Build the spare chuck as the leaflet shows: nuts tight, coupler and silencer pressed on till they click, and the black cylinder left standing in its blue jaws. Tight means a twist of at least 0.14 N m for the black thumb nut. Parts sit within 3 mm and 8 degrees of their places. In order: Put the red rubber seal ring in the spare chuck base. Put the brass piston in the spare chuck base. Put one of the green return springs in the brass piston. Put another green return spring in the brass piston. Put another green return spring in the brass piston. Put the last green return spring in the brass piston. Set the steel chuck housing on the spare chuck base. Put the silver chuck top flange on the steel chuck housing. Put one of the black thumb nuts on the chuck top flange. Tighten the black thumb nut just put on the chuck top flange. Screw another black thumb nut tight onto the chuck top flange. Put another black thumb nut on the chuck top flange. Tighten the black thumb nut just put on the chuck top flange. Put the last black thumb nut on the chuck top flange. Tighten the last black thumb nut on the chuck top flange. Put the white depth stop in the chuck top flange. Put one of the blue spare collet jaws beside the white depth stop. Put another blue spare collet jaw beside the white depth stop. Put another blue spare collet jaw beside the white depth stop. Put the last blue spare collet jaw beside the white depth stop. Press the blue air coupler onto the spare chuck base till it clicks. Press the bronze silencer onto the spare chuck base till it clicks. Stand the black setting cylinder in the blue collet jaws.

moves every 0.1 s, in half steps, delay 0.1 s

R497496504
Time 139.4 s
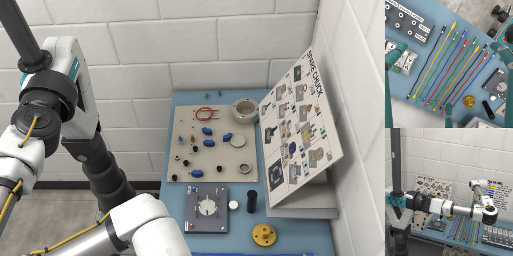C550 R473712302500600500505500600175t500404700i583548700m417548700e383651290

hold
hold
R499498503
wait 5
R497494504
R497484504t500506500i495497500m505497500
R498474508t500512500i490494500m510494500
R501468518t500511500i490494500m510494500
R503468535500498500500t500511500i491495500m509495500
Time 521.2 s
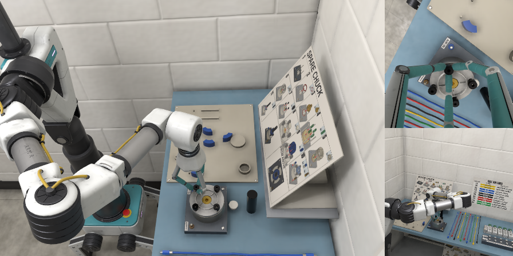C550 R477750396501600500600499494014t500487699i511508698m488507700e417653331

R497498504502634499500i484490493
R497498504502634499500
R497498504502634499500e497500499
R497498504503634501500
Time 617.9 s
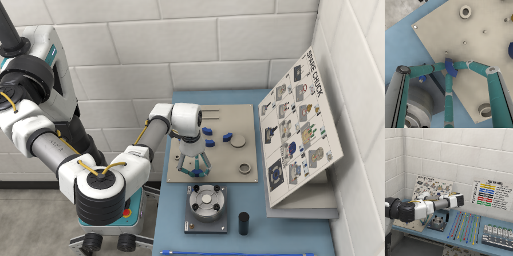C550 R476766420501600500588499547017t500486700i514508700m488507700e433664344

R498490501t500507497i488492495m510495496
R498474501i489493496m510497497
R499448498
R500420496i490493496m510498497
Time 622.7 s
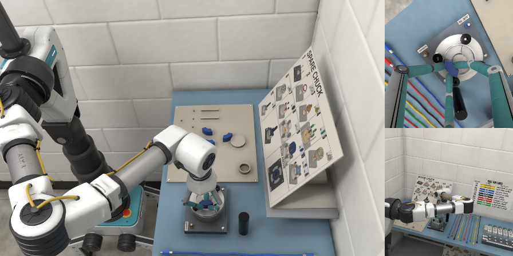C550 R484750380500600507592497539020t500485698i516509699m487508699e409659326

Rt500491501i503502500m494503500
Rt500490501i501501500m495502500
Rt500490502m496502501
Rt500490502m496503501
Rt500489503
R495490503t500489503m496504501
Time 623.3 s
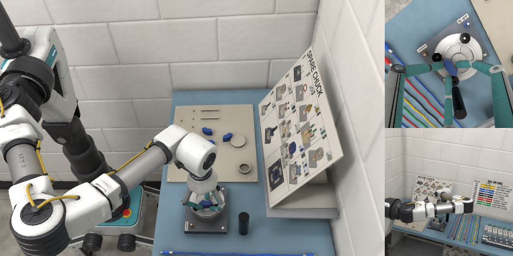C550 R485750380501600507592497539028t500481698i519511699m482509699e409659326

R494476506t500488503
R494466519m497505501
R495462541t500491502
R500470571t500501500m501500500e535482522
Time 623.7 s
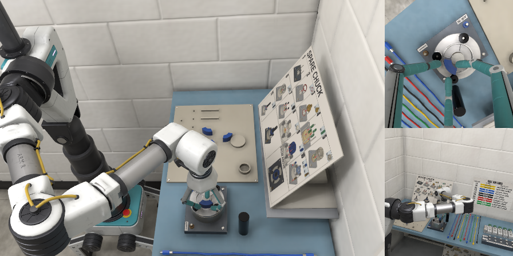C550 R485748380501600507592497539035t500476700i519511699m479511700e409658326

R504486600498500501500t500507499m502498500
R504500621496500500500t500507498
R504508632t500504499
R502512638496502500500t500502500
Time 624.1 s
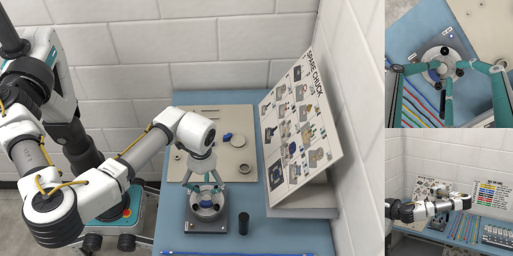C550 R485744395500600506592497539034t500476700i519511699m480512700e417655331

R505512639t500501500e583496573
R503514640496502500500
R505514639
R503514640497502499500
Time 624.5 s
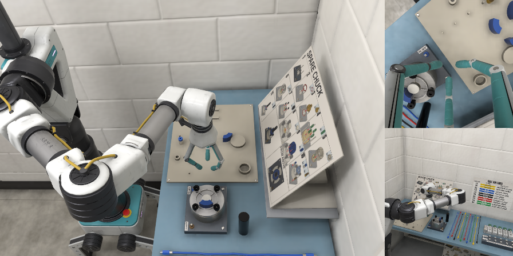C550 R486747418500600503593499538032t500478700i519511699m480512700e432655344

R505514639497502499500e571504598
R503518631
R502522617497500499500
R500528589
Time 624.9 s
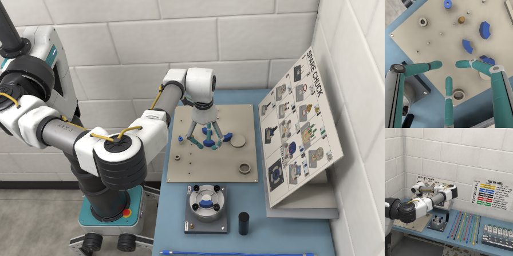C550 R487749438500600501593500537032t500478699i519511699m480512700e446655361

R501532556
R499528528
hold
hold
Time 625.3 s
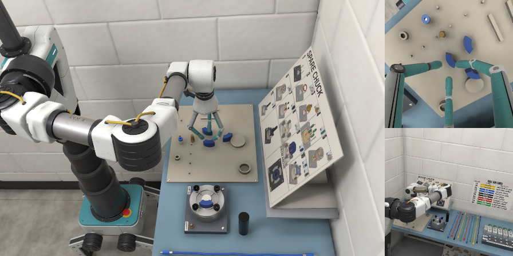C550 R488755452500600500593500537032t500478699i519511699m480512700e451659372

hold
hold
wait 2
R498500501
hold
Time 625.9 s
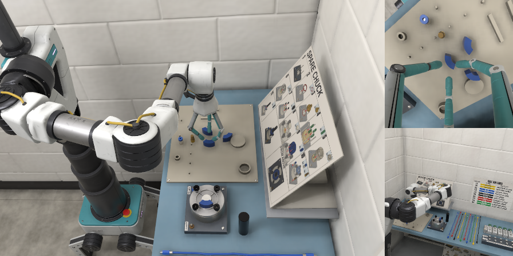C550 R488756453500600500593500537032t500478699i519511699m480512700e451659371

hold
R496508502
R496520502
R495538503
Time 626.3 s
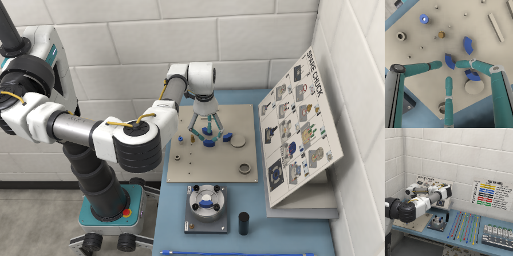C550 R488757452500600500593500537032t500478699i519511699m480512700e451660371

R496546502
R496544502e503522505
R496536502
hold
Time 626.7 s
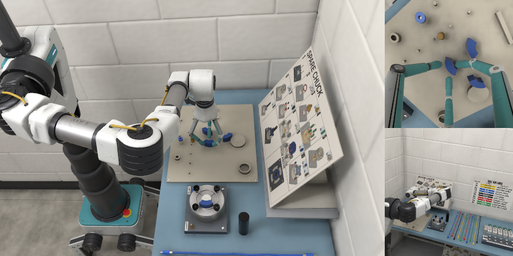C550 R487764452500600500593500537032t500478699i519511699m480512700e452664372

R497508504
hold
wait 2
Rt500505500i496498500m505497500
hold
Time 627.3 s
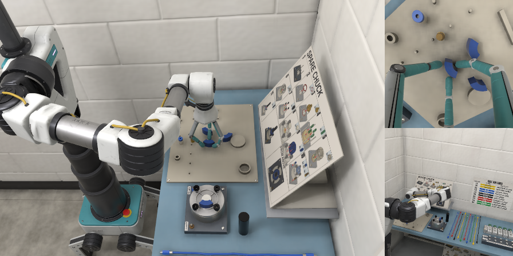C550 R487766453500600500593500537032t500478699i519511699m480512700e452665373

Rt500505500i496498500m505497500
Rt500505500i496498500m505497500
Rt500505500i496498500m505497500
Rt500505500i500499500m505497500
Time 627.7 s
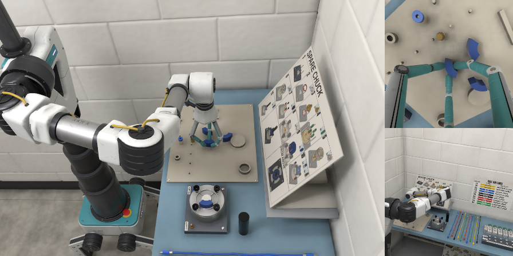C550 R487766453500600500593500537019t500484700i514509699m486508700e452665373

Rt500503499i496497498m505497498
Rt500506497i489493496m509495496
R498490501t500507497i487492495m510495495
R498476496m509497497
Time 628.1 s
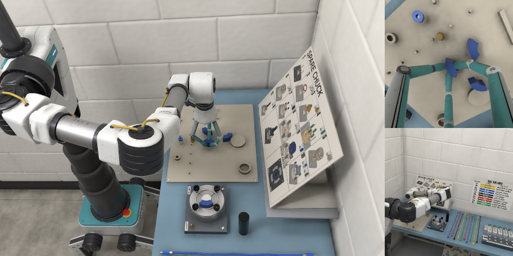C550 R487766453500600500593500537015t500487699i514508699m489506699e452665373

R496456484500506500500t500506498i489494496
R492442461500516500500m509498497
R489438433500534500500
R484446408498552501500
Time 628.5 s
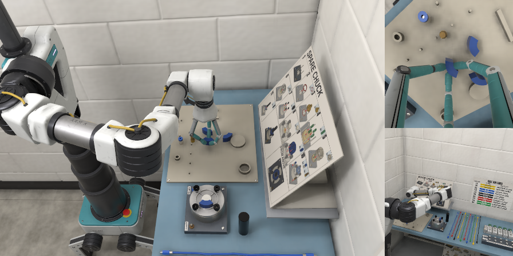C550 R487761450500600500594500534014t500488699i514508699m490505699e451662369

R484456399498564501500e449474414
R482464400498570501500e445476420
R483466407500572500500e443478424
R484470413500572500500m510499497
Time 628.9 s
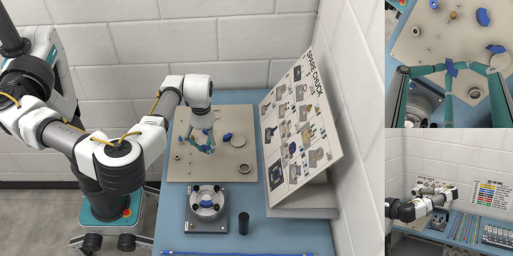C550 R485753436500600500600500507014t500488699i514508699m490506699e442657356

R485470415500572500500
R486470416498572501500
R485468415498574501500
R484468413498574501500
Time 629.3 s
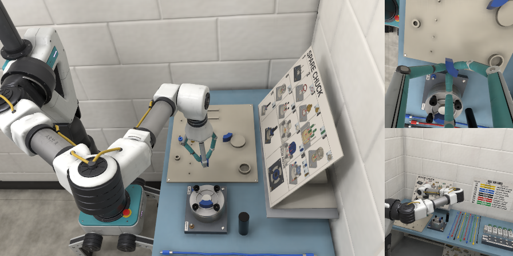C550 R483748419500600501592500460014t500488698i514508699m490506699e432655344

R484466408498572501500e431490440
R483466402498570501500e428488443
R483470402500564500500t501504499m509499497
R484480408500554500500
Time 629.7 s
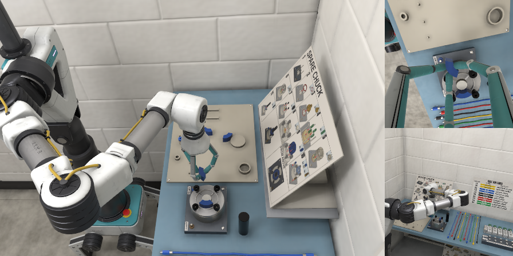C550 R480742403500600500567500426014t500488698i515508699m490506699e421653334

R488494427498538501500
R489508451498520501500
R494516476
hold
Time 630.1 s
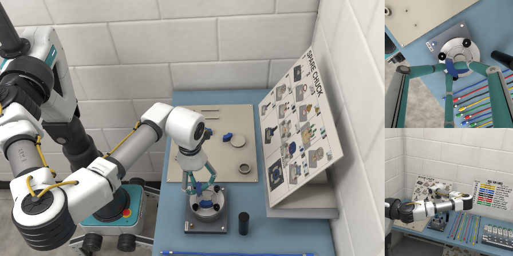C550 R478741389500600500546500411014t500488699i515508699m490506699e412654328

hold
hold
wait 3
R499498503
Rt501504499i487494496
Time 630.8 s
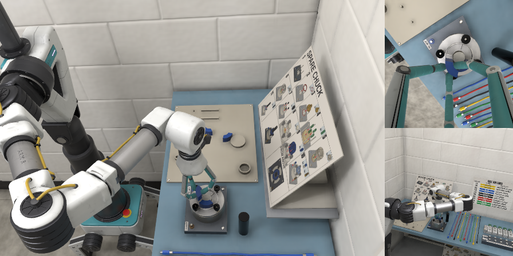C550 R478743388500600500546500411014t500488699i515508699m490506699e411655327

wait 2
R497498504498504496500
R496498505498510492500
R494502506499512489500
R496506505
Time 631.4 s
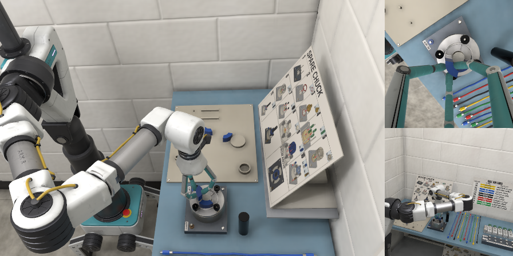C550 R478743388500600499545499410014t500488699i514508699m490506699e411655327

R496508502
R499510503
R497510504
R497512504
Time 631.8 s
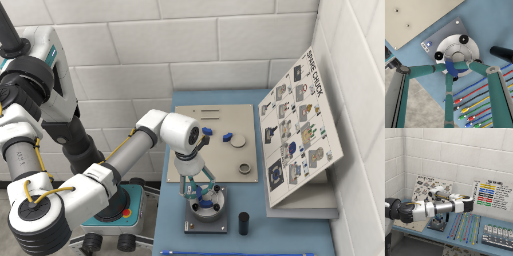C550 R478745388505600499540497409014t500488699i514508699m490506699e410656326

R496512502
R498512501
R498510501
R498510501
